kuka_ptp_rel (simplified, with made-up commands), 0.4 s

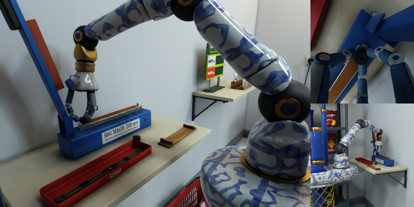R joints -16 39 5 73 6 66 15, 583 224 961, 0 16 -99, 100 5 1, 22, tips 0 -20 146, 17 8 147, -16 10 145. Torso joints 491. Base. Camera -2 558 1194, 61 -74 -29, -77 -64 -1

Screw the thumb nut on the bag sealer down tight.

PTP_REL {A1 3.45, A2 0.42, A3 5.73, A4 -0.12, A5 -4.09, A6 -0.02, A7 -23.97}
GRIP(29.0)
SET_thumb({thumb_x 0.0, thumb_y -6.7, thumb_z 1.3})
SET_index({index_x 7.6, index_y 4.1, index_z 1.5})
SET_middle({middle_x -6.0, middle_y 4.8, middle_z 1.2})
